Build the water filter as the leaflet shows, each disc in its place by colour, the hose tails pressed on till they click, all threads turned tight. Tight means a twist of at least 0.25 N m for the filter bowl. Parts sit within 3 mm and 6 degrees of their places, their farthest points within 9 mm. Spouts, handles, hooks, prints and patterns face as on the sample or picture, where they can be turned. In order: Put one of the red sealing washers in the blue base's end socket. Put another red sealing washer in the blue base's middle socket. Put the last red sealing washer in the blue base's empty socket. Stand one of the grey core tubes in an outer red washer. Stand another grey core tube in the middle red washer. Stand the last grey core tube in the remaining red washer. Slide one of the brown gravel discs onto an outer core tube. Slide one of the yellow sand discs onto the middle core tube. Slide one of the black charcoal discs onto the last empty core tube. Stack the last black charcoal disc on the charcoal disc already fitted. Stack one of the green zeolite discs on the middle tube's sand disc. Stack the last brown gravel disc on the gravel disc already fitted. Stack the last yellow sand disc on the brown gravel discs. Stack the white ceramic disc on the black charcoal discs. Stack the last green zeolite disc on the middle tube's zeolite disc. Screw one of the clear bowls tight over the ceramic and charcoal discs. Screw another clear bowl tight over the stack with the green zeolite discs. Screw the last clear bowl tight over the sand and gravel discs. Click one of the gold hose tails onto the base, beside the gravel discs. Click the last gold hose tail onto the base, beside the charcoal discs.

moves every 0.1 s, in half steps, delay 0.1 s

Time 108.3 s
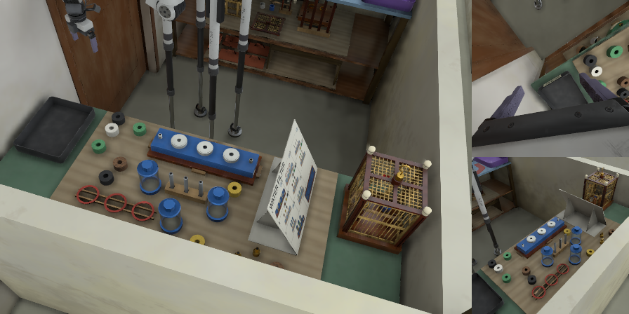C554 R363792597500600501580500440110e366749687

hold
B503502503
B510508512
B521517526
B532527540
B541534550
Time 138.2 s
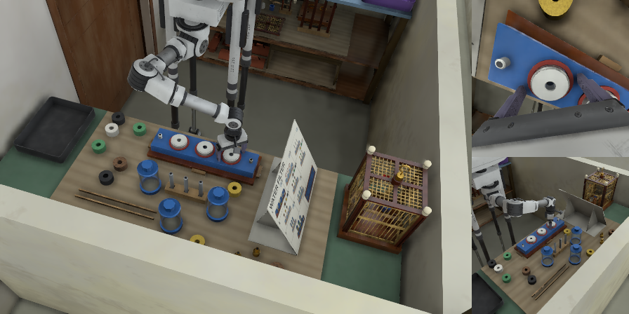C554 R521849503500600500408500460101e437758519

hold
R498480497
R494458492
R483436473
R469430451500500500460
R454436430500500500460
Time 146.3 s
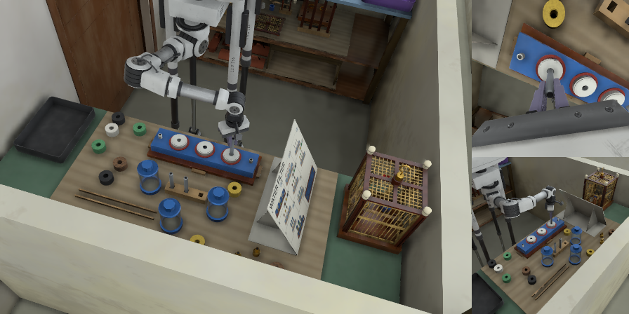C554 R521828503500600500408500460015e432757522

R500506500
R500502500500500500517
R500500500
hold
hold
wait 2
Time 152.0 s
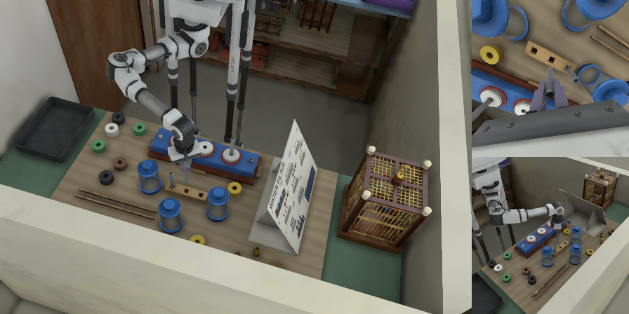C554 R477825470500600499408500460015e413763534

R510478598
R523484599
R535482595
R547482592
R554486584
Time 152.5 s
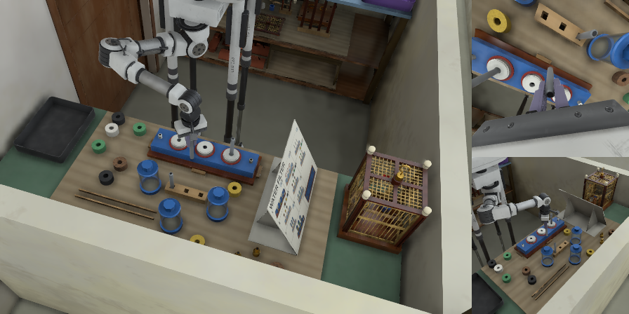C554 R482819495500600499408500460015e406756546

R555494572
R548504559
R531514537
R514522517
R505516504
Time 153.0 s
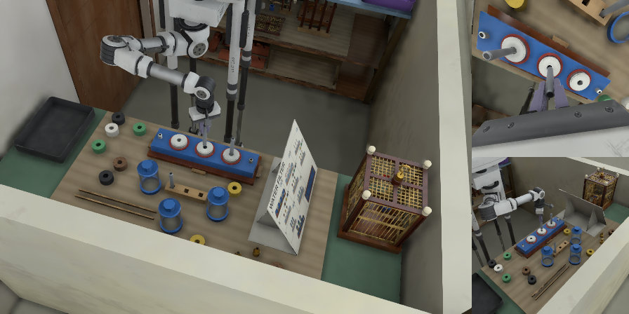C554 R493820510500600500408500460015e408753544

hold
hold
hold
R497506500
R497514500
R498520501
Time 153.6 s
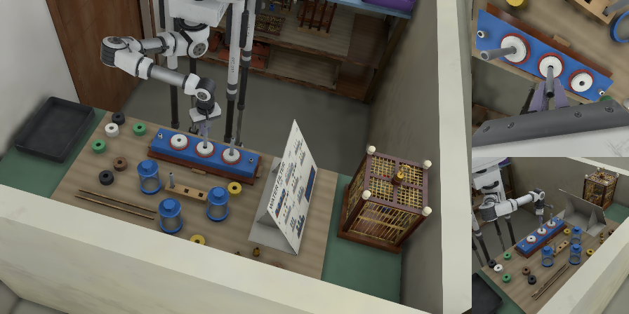C554 R493821510500600500408500460015e408753544

R500522500
R500522500
R500522500
R500526500
R500528500
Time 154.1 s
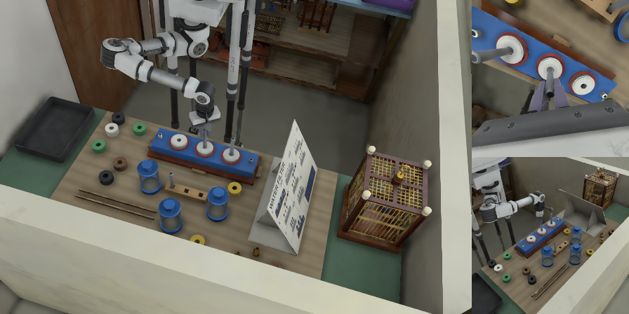C554 R493827510500600499408500460015e408756543

R500522500
hold
hold
R500508500
R500502500502500499517
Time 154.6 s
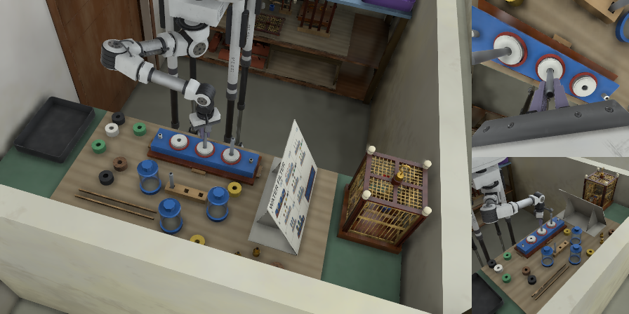C554 R493828510500600499408500460015e408756542

hold
hold
hold
R500498500
hold
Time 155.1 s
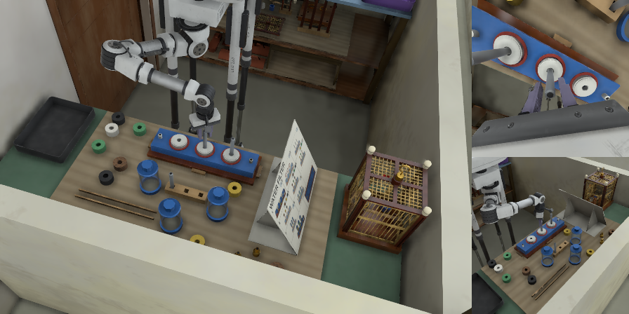C554 R493828510500600500408500460032e408756542

hold
hold
R500482500
R500462497500500500504
R499440484e505480504
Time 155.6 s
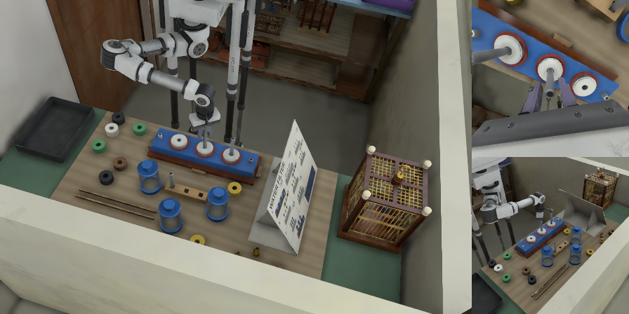C554 R493826510501600500408501460032e408754543

R496432463e509482499
R491454435
R484486414
R465510407
R448518412
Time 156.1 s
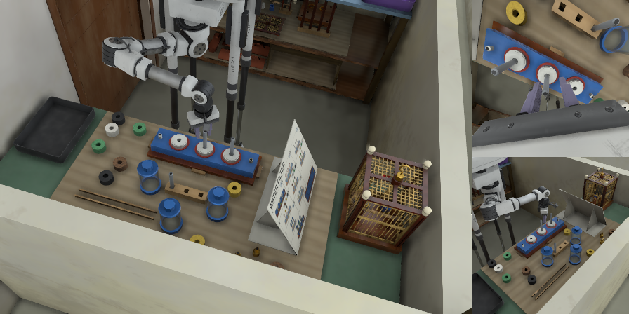C554 R491815498501600500408501460036e410753541

R434520419498500501500
R429520425
R424522429
R426522432
R433526442
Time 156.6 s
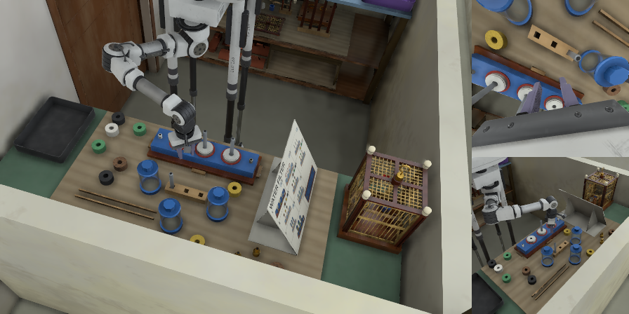C554 R473821475500600501408500460036e409759541

R445528453
R465532471
R485528486
R496518498
R500506500
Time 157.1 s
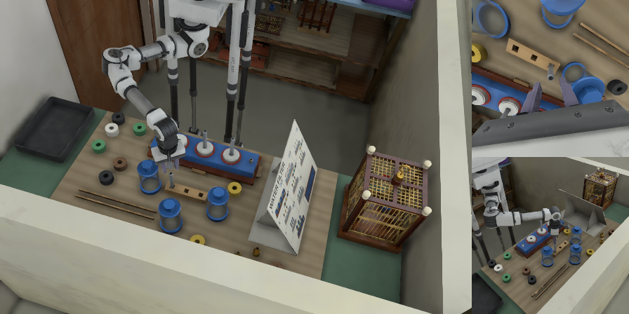C554 R463828467500600500408500460036e408764540

hold
hold
R500514500
R500530500
R500548500
R500556500
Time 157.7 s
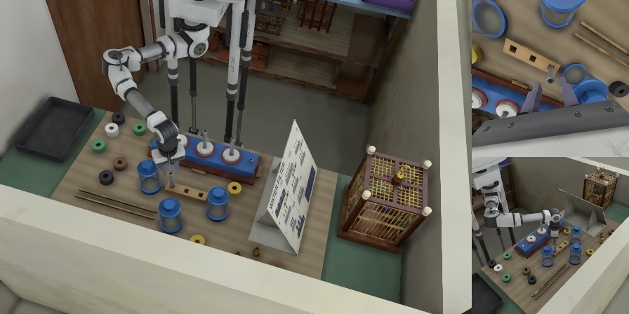C554 R463831467500600500408500460036e408765540

R501550502
R500536500
R500518500
hold
hold
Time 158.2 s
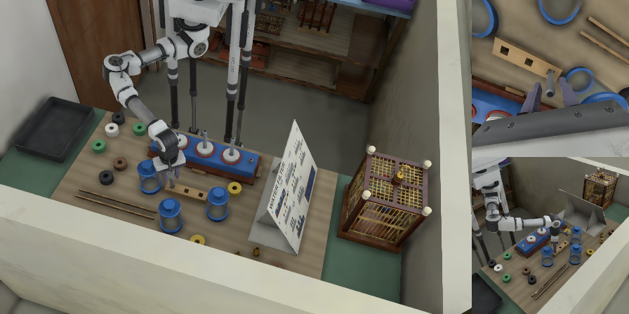C554 R463842467500600500408500460036e408770539

R500500500499500498464
hold
R500500500500500500500
hold
hold
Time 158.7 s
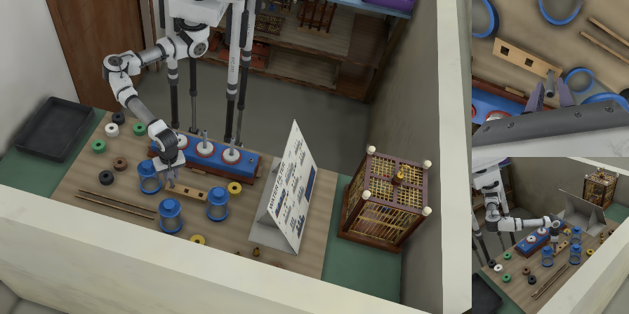C554 R463842467500600500408500460019e407771539

hold
hold
hold
R500478500
R500452500
R500420503
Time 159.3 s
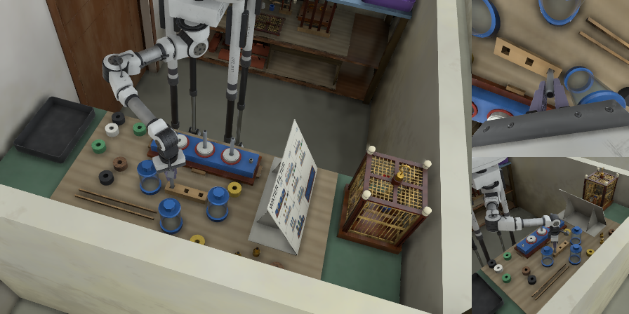C554 R463839467500600500408500460015e407770539

R501400509
R502394528
R502404552
R503426581e472464551
R505450601
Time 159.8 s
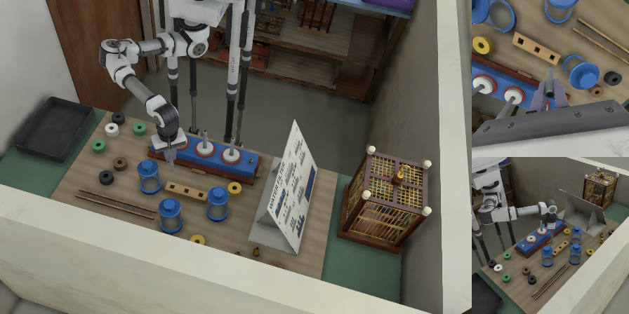C554 R463814474500600499408500460015e406757545

R507476612
R508494616
R506508617
R507520615
R506534600
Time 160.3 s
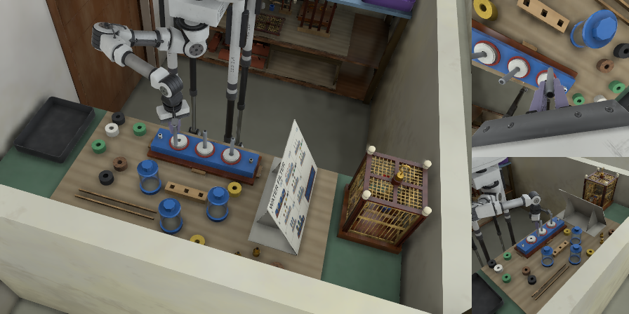C554 R465811506500600499408500460015e395752566

R506546581
R504548548
R502540520
R501524504
hold
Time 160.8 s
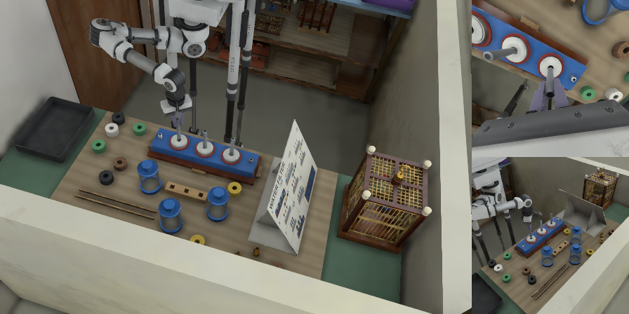C554 R465821518501600500408500460015e392756572

hold
hold
R499504498
R498510497
R499516498
R500520500
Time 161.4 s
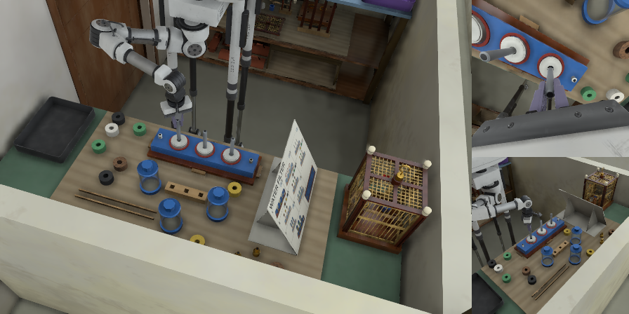C554 R465822518501600500408500460015e392757572

R500522500
R500522500
R500526500
R500528500
R500520500
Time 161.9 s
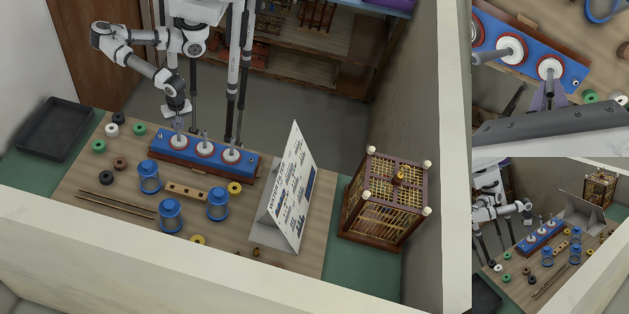C554 R465827518501600499408500460015e391759572

R500512500
hold
hold
R500506500
R500500500501500502517
hold
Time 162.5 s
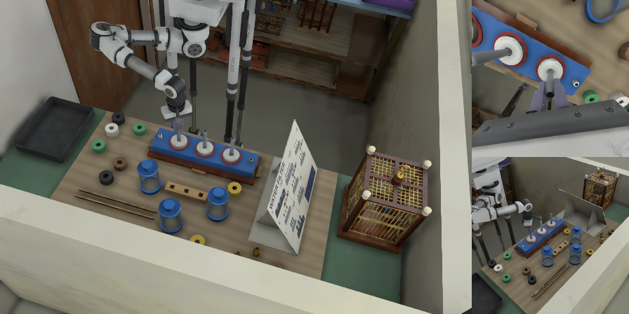C554 R465828518500600499408500460015e392759571

hold
hold
hold
hold
hold
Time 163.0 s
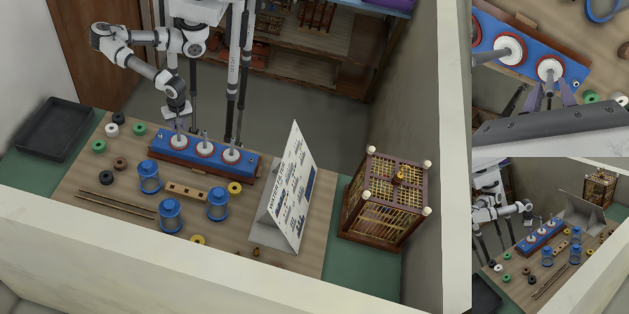C554 R465828518500600500408500460032e392759571

hold
R500480500
R499458498500500500540
R493432493500502500540
R484420484500504500540
R465442461500504500540
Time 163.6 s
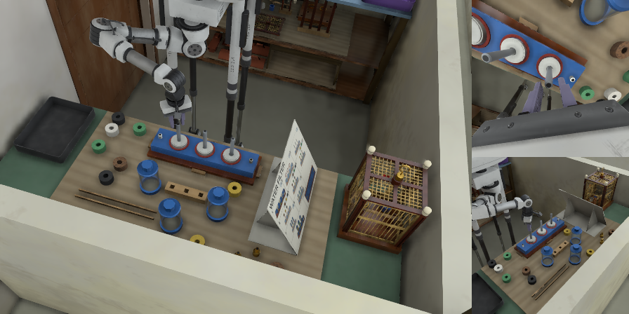C554 R464815516500600500408500461032e392753573

R447478442502506499540
R431516439502508499532
R421540446500508500500
R414552457498506501500e482542520
R411552467498506501500
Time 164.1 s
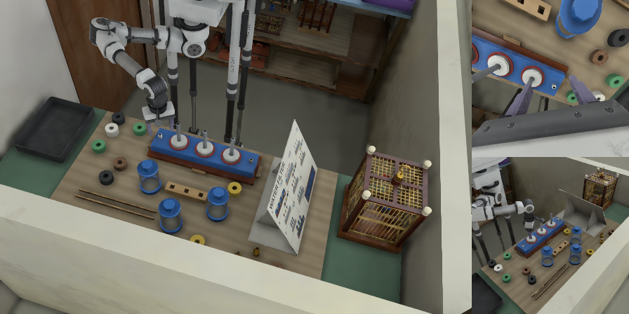C554 R446819502500600500406501466078e390758575

R408552474498506501500
R409552478498506501500
R407552482498506501500
R406554485500506500500
R410558487500506500500
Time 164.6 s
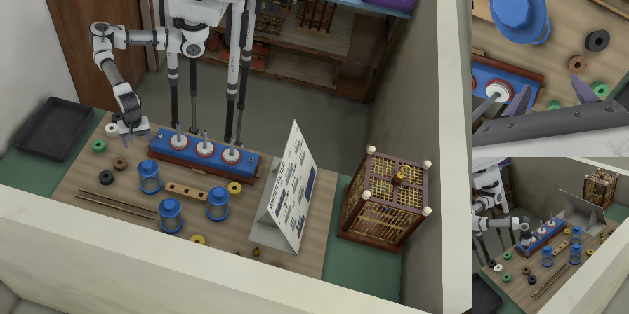C554 R424831497500600500404500471078e388765580

R418562487498506501500
R433564488498506501500
R450564491
R473552497500504500500
R489538498
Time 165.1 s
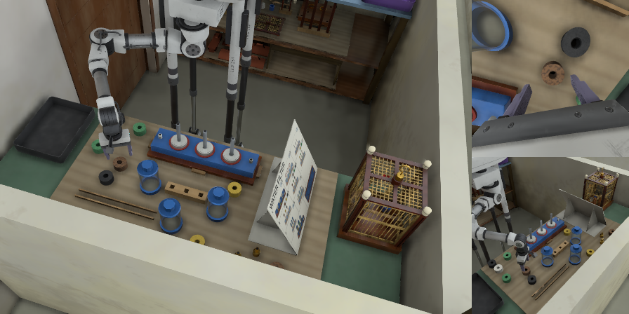C554 R407848494501600500403501475078e386774583

R499520498
hold
hold
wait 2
R500508503
R500516503
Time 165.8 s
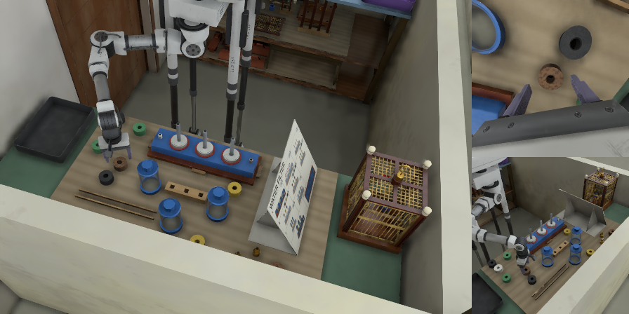C554 R406851494500600500403500476078e386777582

R500526503
R500532500
R500528500
R500520500
R500510500
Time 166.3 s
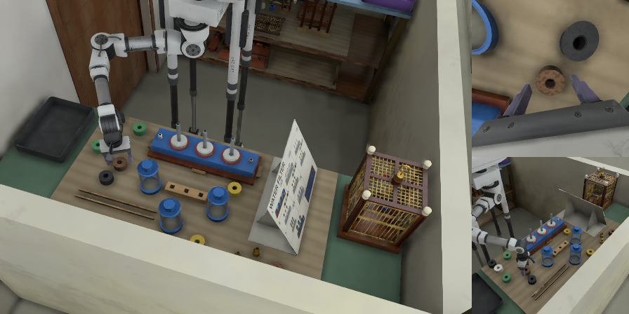C554 R406858494500600500403500476078e386780582

hold
hold
R500500500500500500473
hold
hold
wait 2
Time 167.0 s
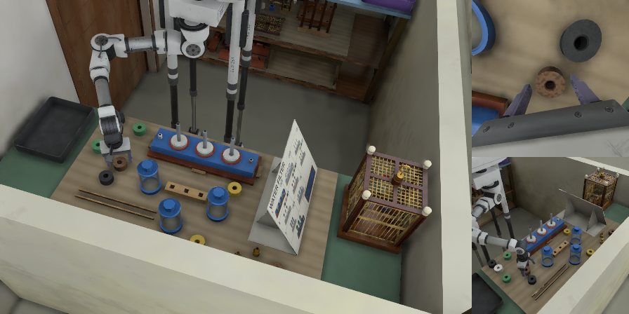C554 R406859494500600500403500476062e386781582

hold
hold
hold
R506480501
R517460500
R545446498
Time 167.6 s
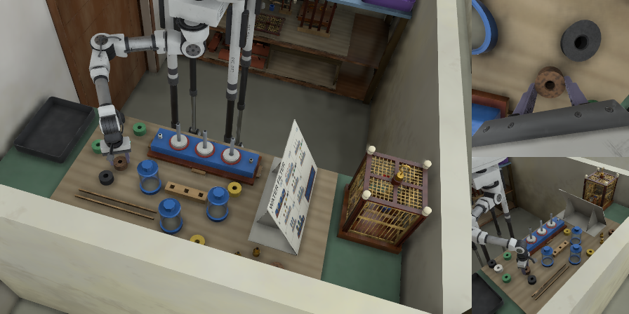C554 R408855494500600500403500476054e386779582

R573446496e505476479
R593448494e507482471
R600452494e510482462
R603452494e512474458
R603454494
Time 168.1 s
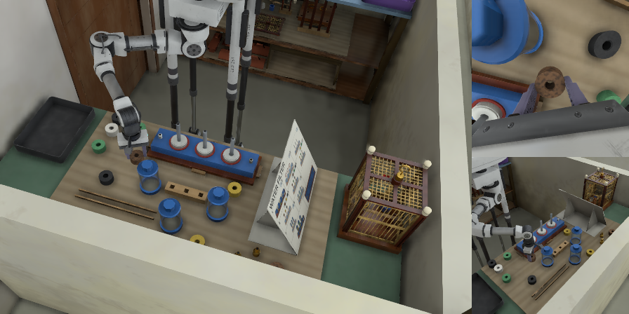C554 R431842493500600500403500476054e388773574

R601454495
R603454494
R603454494
R601454495
R603454497
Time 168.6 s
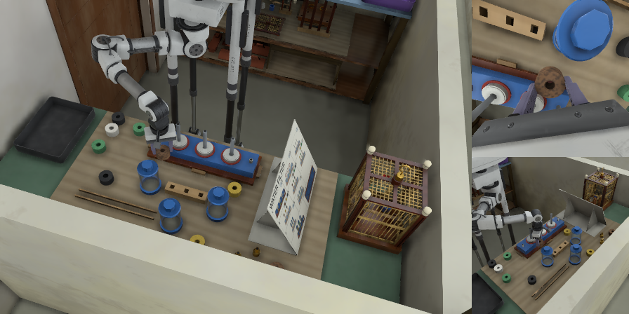C554 R458830492500600500403500477054e395765559

R602454500
R603454501
R602454502
R601454508
R601454512e557478441
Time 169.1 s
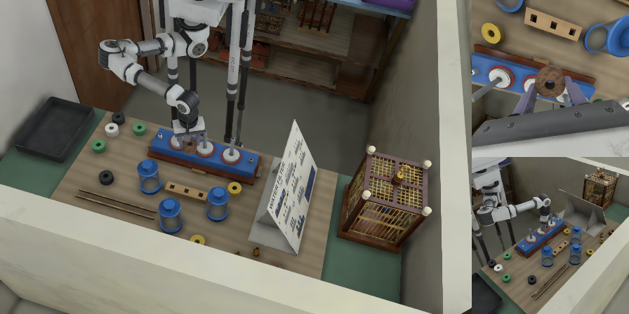C554 R482819492500600499403500477054e405759546

R602452517
R600454521
R599456526
R597462530
R588484532
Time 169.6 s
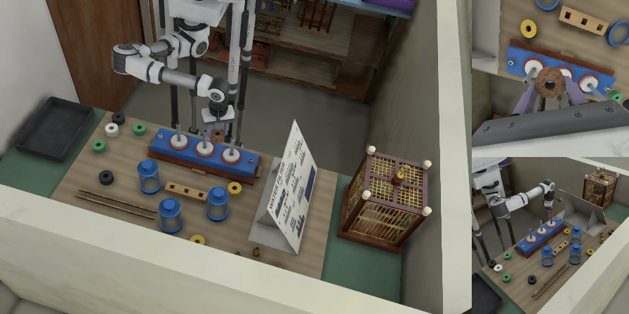C554 R511806499500600499403500477054e424749530

R573508527502500499500
R545524515
R518530505
R503520500
hold
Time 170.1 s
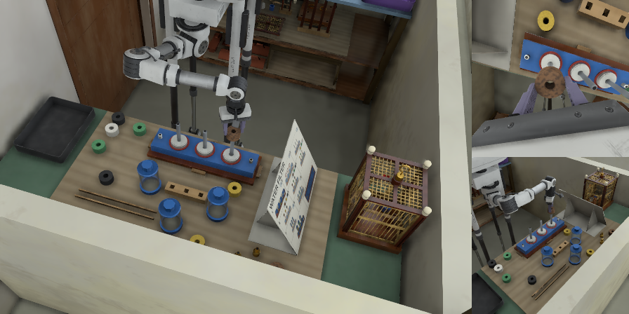C554 R521811503501600500403501477054e432750525

hold
R498506501
R498514501
R498522501
R500530500
R500546500
